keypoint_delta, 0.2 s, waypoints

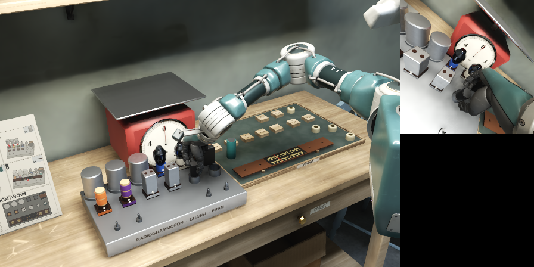R -37 676 1012, 0 100 0, -48 0 88, 39, tips 15 20 125, 24 74 125, 7 74 126, -10 40 63, -21 39 58. Base. Camera 779, -1 49 87, 100 3 0

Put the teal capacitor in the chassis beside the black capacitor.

R502473504502500497498500504t500498500i500502500m500503500r500500501l500500501 B500500500
